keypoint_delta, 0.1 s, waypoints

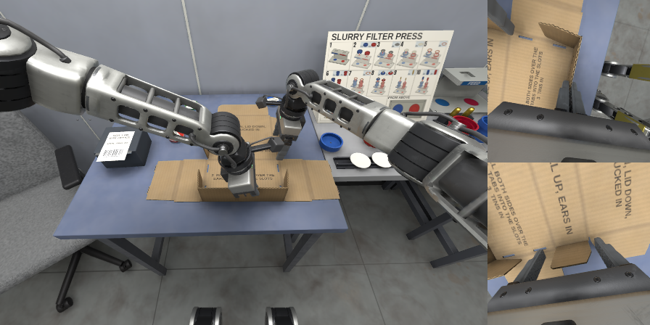R 110 478 450, -14 99 0, 0 0 100, 95. L 26 452 267, 30 95 2, 0 2 -100, 2. Base. Head 0 52. Camera 519, 0 79 62, 100 0 0

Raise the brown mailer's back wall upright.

R507501482498501502498499502 L497510499502500499502501490 B500500500 E499499
